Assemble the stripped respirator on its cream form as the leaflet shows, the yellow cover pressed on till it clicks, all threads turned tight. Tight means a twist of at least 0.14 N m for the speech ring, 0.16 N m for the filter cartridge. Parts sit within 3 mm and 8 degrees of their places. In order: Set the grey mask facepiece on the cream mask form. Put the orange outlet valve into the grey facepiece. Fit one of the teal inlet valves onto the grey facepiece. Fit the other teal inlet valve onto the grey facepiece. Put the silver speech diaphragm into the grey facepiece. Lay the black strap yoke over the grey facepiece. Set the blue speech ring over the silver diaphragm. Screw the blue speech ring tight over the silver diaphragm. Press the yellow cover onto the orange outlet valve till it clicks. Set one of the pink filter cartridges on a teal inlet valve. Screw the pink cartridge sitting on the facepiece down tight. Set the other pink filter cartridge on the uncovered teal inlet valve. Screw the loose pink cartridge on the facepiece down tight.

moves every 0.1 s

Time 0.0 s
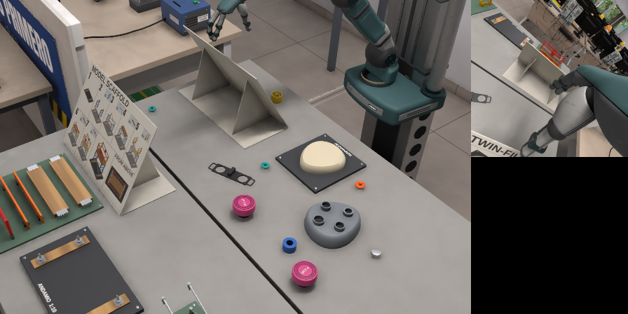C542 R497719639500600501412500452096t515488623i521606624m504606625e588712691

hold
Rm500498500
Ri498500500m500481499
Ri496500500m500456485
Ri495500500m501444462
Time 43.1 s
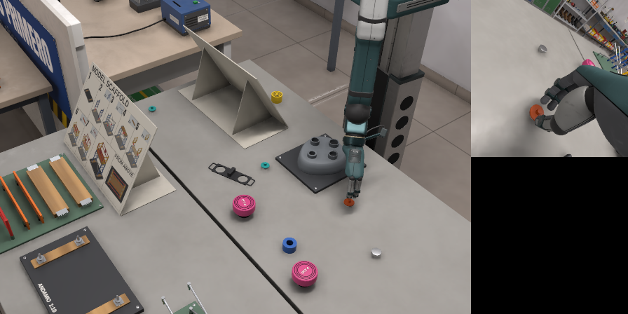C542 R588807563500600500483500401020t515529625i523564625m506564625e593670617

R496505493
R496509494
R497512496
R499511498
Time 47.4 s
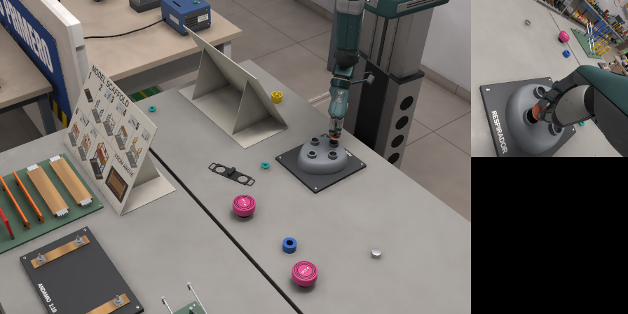C542 R581792615500600500466500406002t515539625i524556626m506556625e579654622

R500502501500497503500
R501505501499494505500
R501508501499495504500
R501509501500497503500
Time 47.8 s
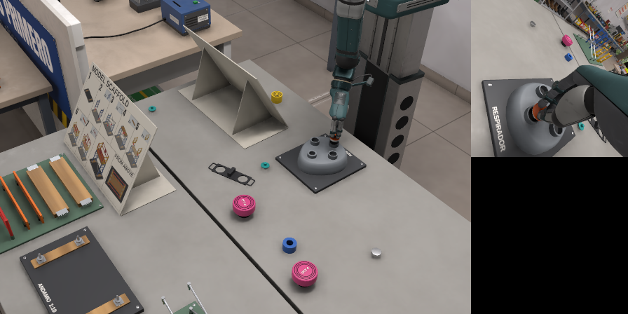C542 R581795615495600499472498404002t515539625i524556626m506556625e579657621

R500509501
R500508500
R500506500
R501504500500500500500
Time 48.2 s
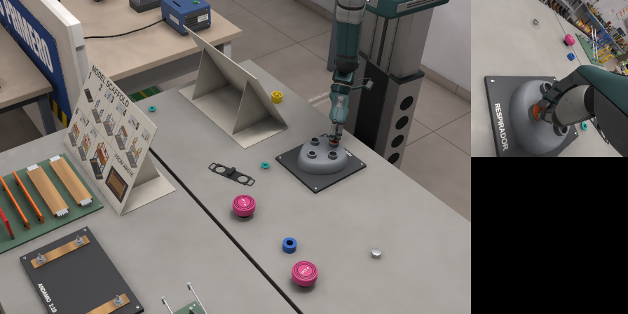C542 R581798615494600499473498404001t515540625i524556626m506556625e579661621

R500503500
R500502500
hold
hold
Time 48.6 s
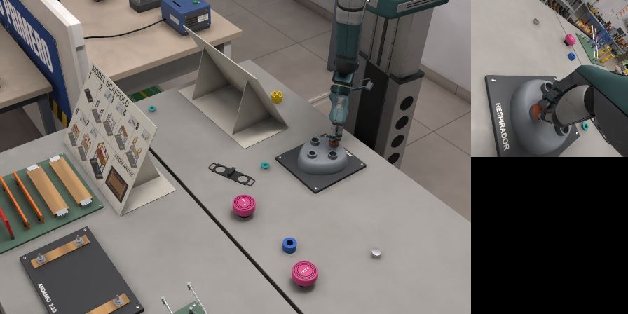C542 R581799615494600499473498404001t515540625i524556626m506556625e579662621

Rt501502499i499499499m500499499
Rt501500500i500500501m500499500
Rt500498500i500502500m500502500
Rt500496500i500504500m500505500
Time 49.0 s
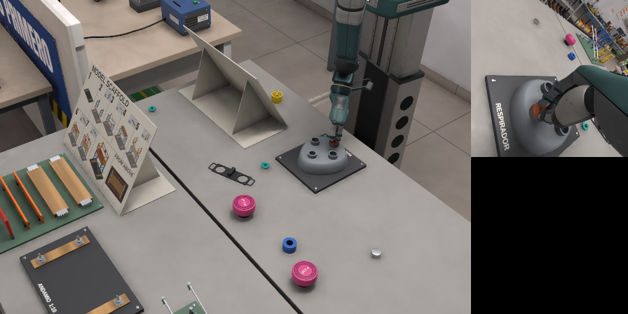C542 R581799615494600499473498404004t515538625i524557626m506557626e579662621

Rt500489500i501510499m500510500
Rt500491500i500510500m500511500
Ri500505500m500504500
Ri499500500
hold
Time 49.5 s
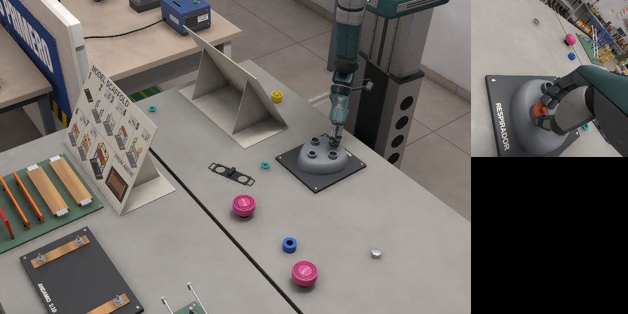C542 R581799615494600499473498404021t515529625i524565625m506565625e579662621

R500499500
R499494500
R498486500
R491484497500502500500
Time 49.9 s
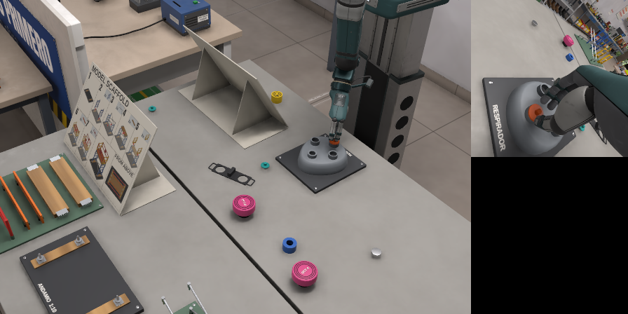C542 R580795615494600499473498404021t515529625i524565625m506565625e579659621

R479490494500505500500
R467498491501508500500
R458504489501510499500
R454506489501511499500
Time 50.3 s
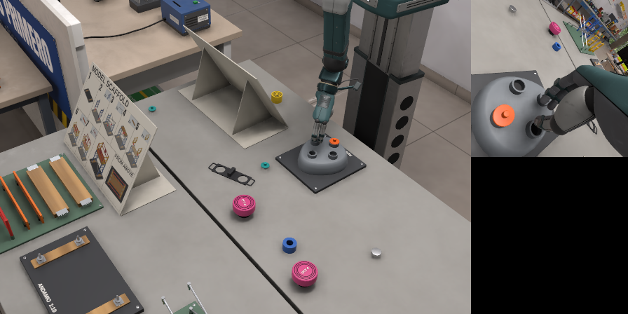C542 R565795611495600501460499408021t515529625i524565625m506565625e571655625

R452505489500511499500
R452507489500511499500
R452513490500511499500
R453514490499510499500
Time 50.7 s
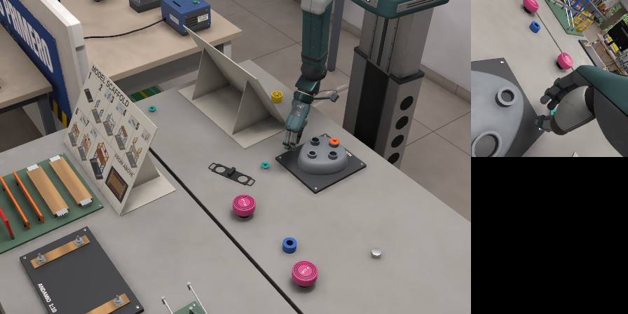C542 R547798606497600502447500415021t515529625i524565625m506565625e560657631

R453510491499510499500
R456506492499509499500
R462505493499508499500
R472509496499505499500
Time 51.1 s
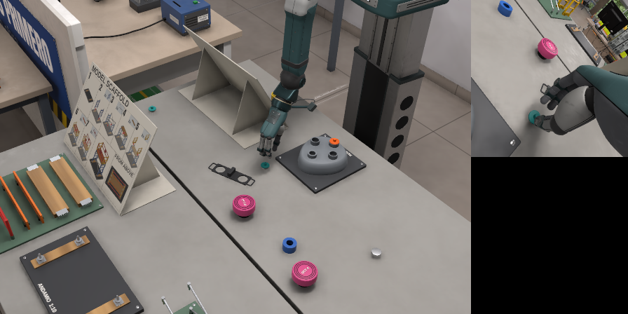C542 R527803602500600500435500424021t515529625i524565625m506565625e553662636

R484515498500503500500
R493514500
hold
hold
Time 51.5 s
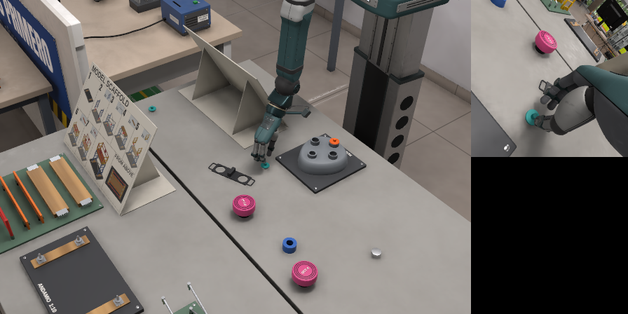C542 R525807601500600501434501425021t515529625i524565625m506565625e551668637

hold
R500500500
R500504500
R501510501499501500500
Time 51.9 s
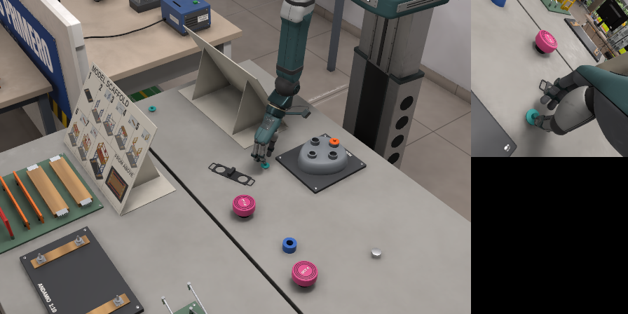C542 R525808601500600500434500425021t515529625i524565625m506565625e551668637

R501514501
R500514500
R500511500
hold
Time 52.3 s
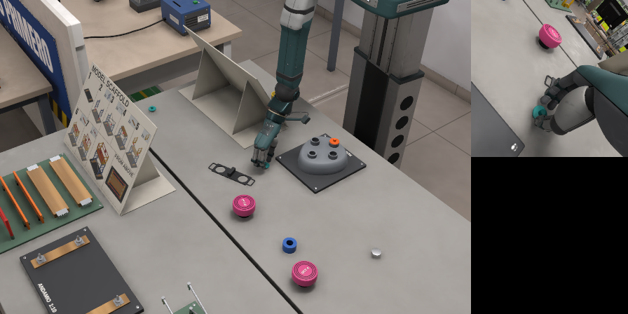C542 R525813601500600500433500425021t515529625i524565625m506565625e551674637

hold
hold
Rt500506500i500495500m500495500
hold
Rt500506500i500495500m500495500
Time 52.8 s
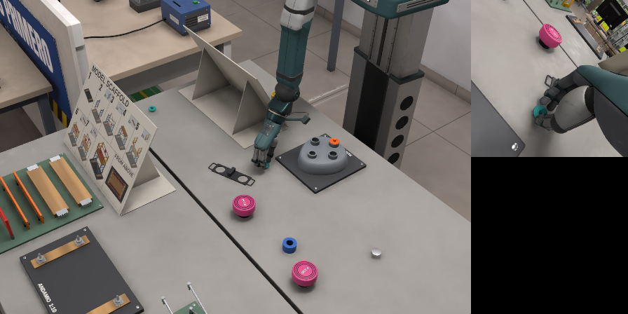C542 R525813601500600500433500425016t515531625i524562625m506563625e551674637

Rt500506500i500495500m500495500
Rt500505500i500495500m500495500
Rt500506500i500495500m500495500
Rt500506500i500494500m500495500
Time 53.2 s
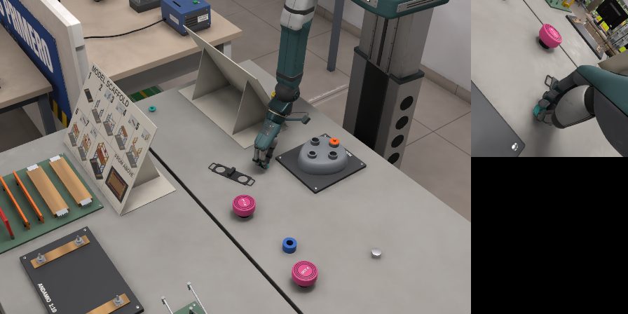C542 R525813601500600500433500425003t515538625i524556626m506556626e551674637

Rt500503499i500499499m500499499
Rt500506498i499498499m500498499
Rm500498498
hold
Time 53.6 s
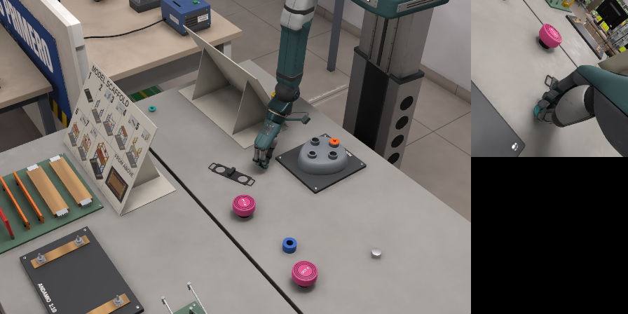C542 R525813601500600500434500425002t515539625i524555626m506556626e551674637

hold
R501493500
R502484501
R509479504500499500500
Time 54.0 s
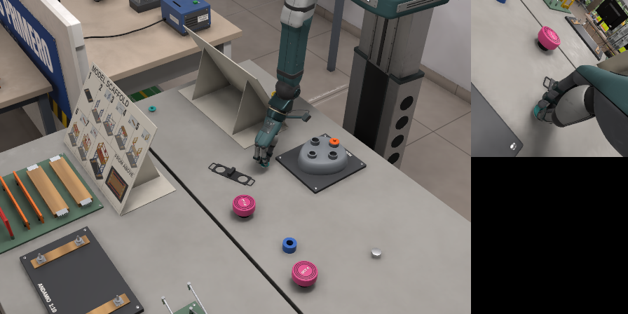C542 R525811601500600500434500425001t515539625i524556626m506556625e551671637

R518478507500497501500
R528478511500496501500
R536478514501495500500
R541477515501494500500
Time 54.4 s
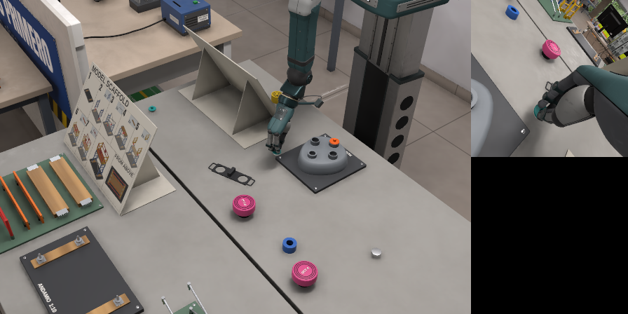C542 R534801605499600499437499422001t515539625i524556626m506556625e555660635

R542476516500493500500
R544481516500493500500
R545486515500493499500
R541488513500494499500
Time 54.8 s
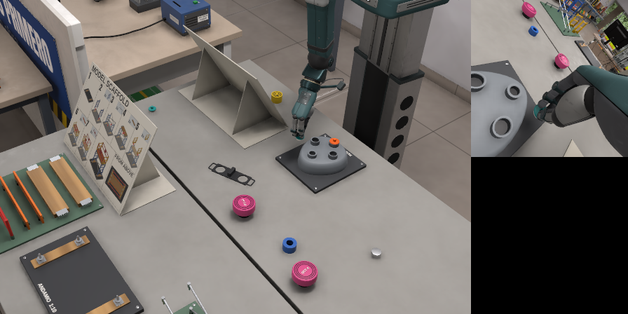C542 R553792613498600500445499416001t515539625i524556626m506556625e562651631

R534490511500495499500
R522501508500496499500
R512512504
R506511501
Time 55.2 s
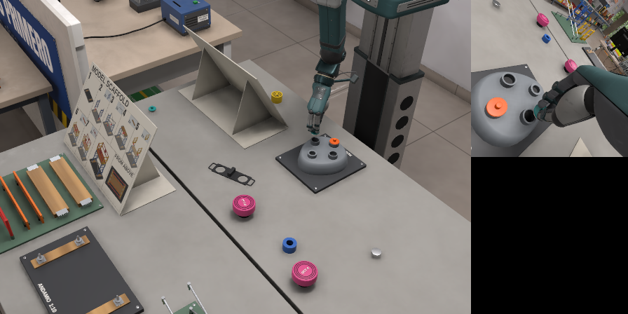C542 R565791617499600499451499413001t515539625i524556626m506556625e567653628

hold
hold
R500500500
hold
